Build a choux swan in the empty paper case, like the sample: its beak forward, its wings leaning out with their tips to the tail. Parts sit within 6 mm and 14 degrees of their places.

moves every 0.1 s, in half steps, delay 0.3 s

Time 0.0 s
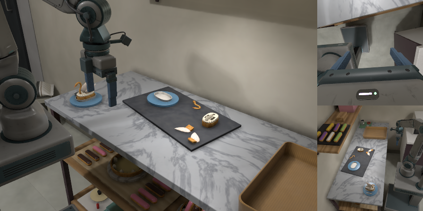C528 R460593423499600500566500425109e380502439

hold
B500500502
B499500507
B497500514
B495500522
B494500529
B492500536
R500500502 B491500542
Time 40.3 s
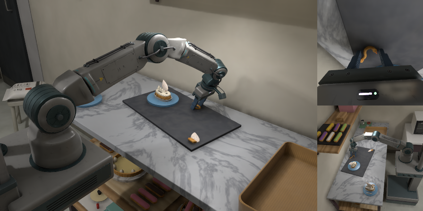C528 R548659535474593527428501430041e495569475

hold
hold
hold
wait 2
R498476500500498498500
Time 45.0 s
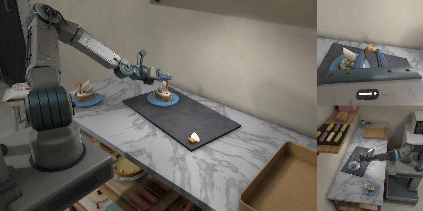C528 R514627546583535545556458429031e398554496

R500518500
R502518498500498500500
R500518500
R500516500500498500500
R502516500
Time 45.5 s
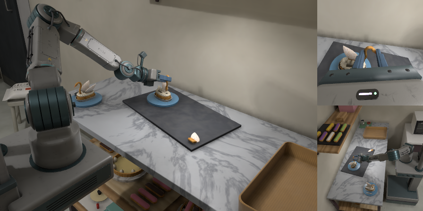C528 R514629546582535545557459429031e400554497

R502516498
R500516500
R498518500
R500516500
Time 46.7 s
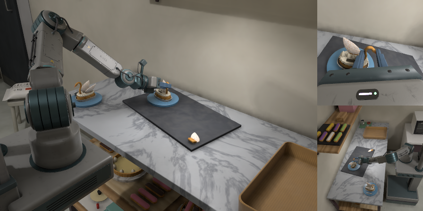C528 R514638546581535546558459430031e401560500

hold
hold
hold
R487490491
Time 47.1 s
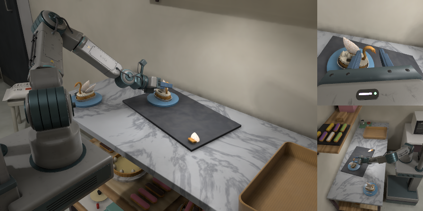C528 R514638546581535546558459430049e401560500

R476482482498500502500
R479480468488502505500
R492484457477504510500
R505492451469504515500
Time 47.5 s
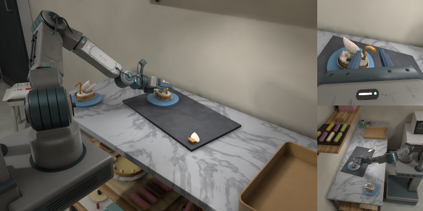C528 R513637545581535546558458430049e400559499

R517500450466502518500
R523508451466502518500
R523512453466502518500
R521514454466502518500
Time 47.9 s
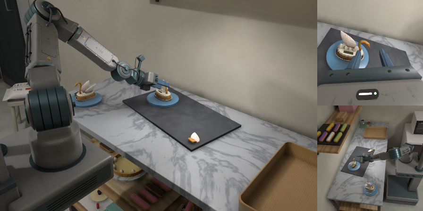C528 R510634537579547539560453435049e400549494

R521516454464502520500
R521516454466502520500
R521514452466500520500
R521514452466500520500
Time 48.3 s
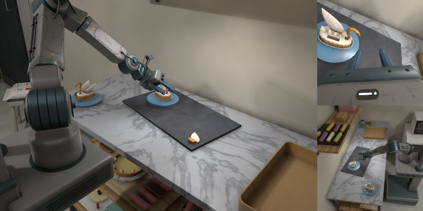C528 R515636526572565523565446447049e410540490

R521512454466500520500
R521514454466500520500
R521514452466500520500
R521514452468500521500
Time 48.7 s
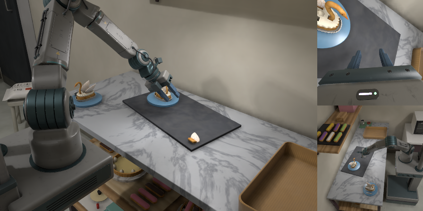C528 R520639516562578504573444461049e422535488

R519512452468500521500
R519512452468500521500
R519512452468500521500
R519512452468500523500
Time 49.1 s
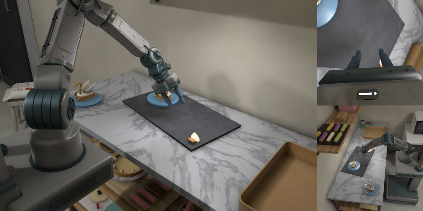C528 R524642506549585483582448475049e433536488

R519512452468500523500e546534515
R521510454468500523500
R519510454468500523500
R519512452468500523500
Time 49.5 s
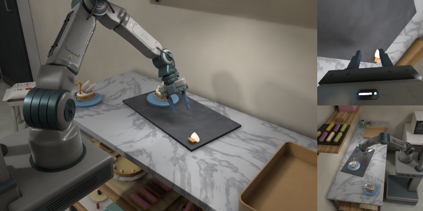C528 R528645495535586463590458487049e444540490

R519512452470500523500
R519512454470500523500
R521512454470500525500
R519512454470502525500
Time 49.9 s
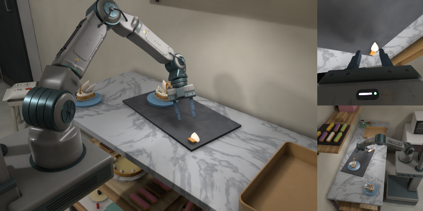C528 R532647485520579443596472495049e454548493

R520512456472502523500
R514512464478502518500
R510510475483500514500
R505504487
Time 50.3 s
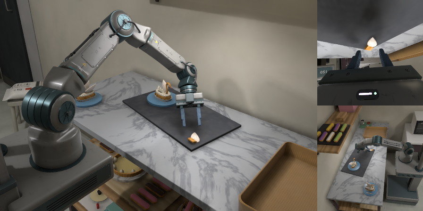C528 R536649475506567426599490499049e465559494

R502502496498500502500
hold
R500500500
R500500500500500500494
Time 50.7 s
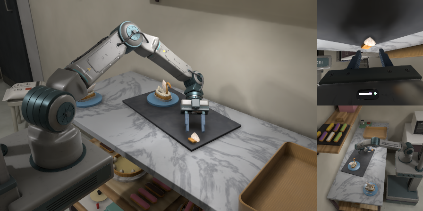C528 R539652470499558418600500499049e471567494

R500506500
R500514500498500498500
R500520500
R500522500
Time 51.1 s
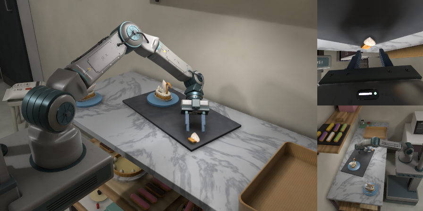C528 R539652470498558418600501499043e472567494

R502518500
R502512500
R500508500
hold
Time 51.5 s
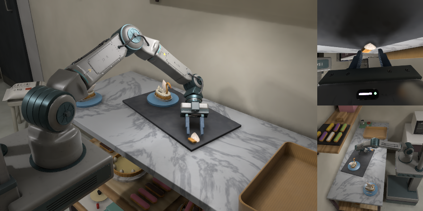C528 R539655470499557418600500499043e472570494

hold
hold
R500498500500500500486
hold
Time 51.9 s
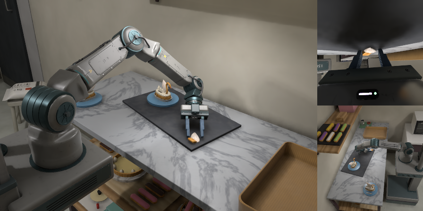C528 R539657470499557418600500499043e473571495

hold
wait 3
R500484500
R496466502502500498500
R481456512507500487500e458452504
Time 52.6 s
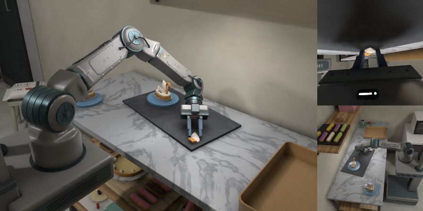C528 R539657470499557418600500499030e473571495

R466456526514500476500e435440511
R455462537517498472500
R454472539517498470500
R460482542519500470500
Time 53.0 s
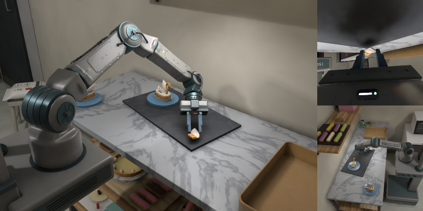C528 R537651471501559419600496498030e469565495

R469486549519500468500
R475488551519500468500
R475490553521500470500
R475490553521500472500
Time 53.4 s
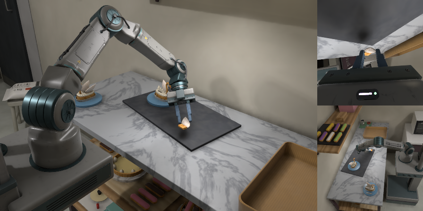C528 R528645479516567428597474498030e452553496

R477490553521500470500
R477490553521500470500
R475488553521500472500
R475488553523500472500e428506503
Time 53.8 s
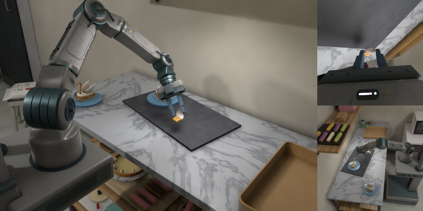C528 R523643490532572438588454492030e439549497

R475488553523498472500e426512503
R475488555523498472500e430514503
R477488555523500472500
R477488553523500472500
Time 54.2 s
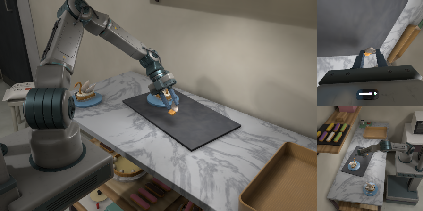C528 R518640502549572450576437483030e424548498

R477488553523498472500
R477488553525498473500
R477488555525498473500
R480488556525498473500
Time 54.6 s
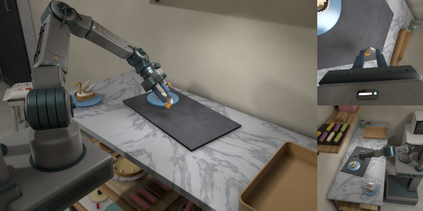C528 R513638513564567463561426472030e410552498

R480488556525498473500
R480488556525498473500
R480488556526498475500
R482488556528496475500
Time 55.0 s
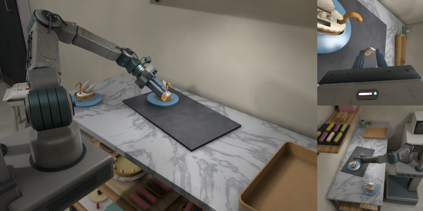C528 R508635525577559476546422458030e396560498

R486490556528496475500
R488492558526496475500
R490494557524496477500
R495496547520496482500
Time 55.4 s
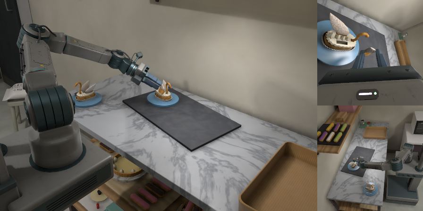C528 R504632538588546488532424443030e384573498

R497498532515496486500
R500498516
R500500504502500498500
hold
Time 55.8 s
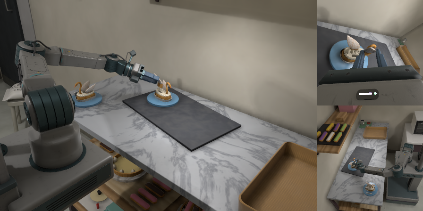C528 R502631549595533498522431431030e379588498

hold
R502512500500498500500
R502524500
R502528500
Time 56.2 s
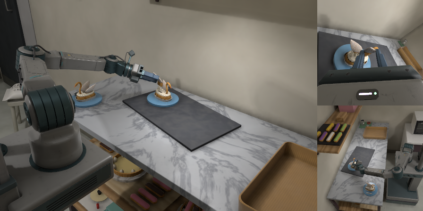C528 R502631552596530499520433429030e379592498

R502526500
R500522500
R500518500
R500514500
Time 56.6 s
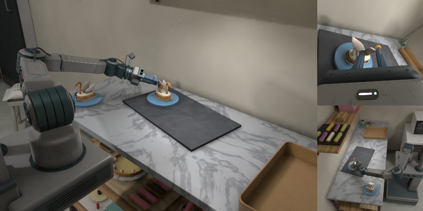C528 R502634552596529500521433429030e379594499

R500510500
R500508500
R500508498
R502508498
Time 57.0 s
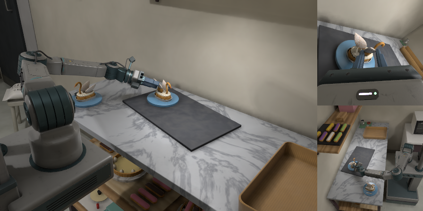C528 R502639552596529500521433429030e379597499

R500508498
R500504500
hold
hold
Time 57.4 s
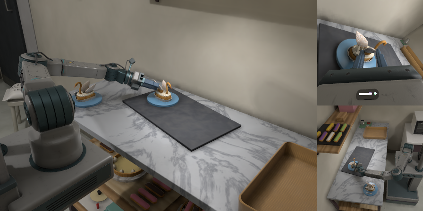C528 R502640552596529500521433429030e379598499

hold
R500498500502500500508
R500496500
hold
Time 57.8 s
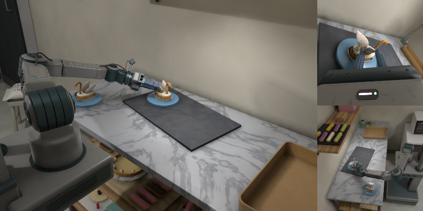C528 R502641552596529500521433429030e379599499

hold
hold
hold
hold
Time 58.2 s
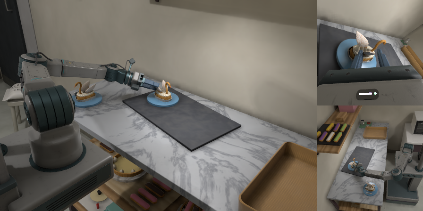C528 R502640552596529500521433429038e379599499

hold
hold
R486494497
R466484497
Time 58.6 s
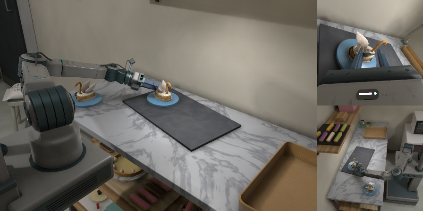C528 R502640552596529500521433429038e379599499

R446466499
R434450501
R434432499
R439422498498500500500
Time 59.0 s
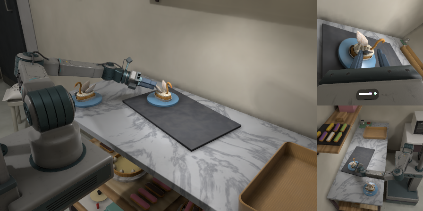C528 R497638551596529500521433429038e377597497

R456432498
R470452499
R486474499500500500500
R496490500
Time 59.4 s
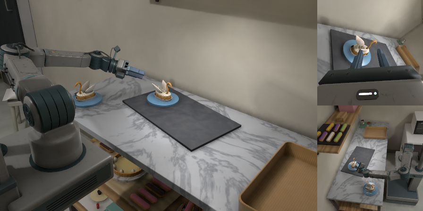C528 R483623551596530501521433429038e368588491

hold
hold
hold
hold
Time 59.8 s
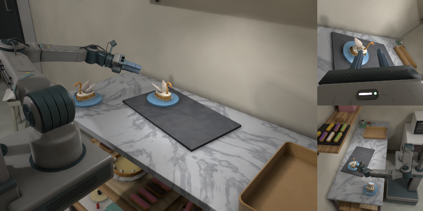C528 R481619551595530501521433429038e365583488

hold
hold
hold
hold
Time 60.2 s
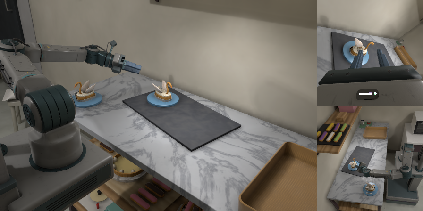C528 R481619551596530501521433429038e365583488

R500500500
hold
hold
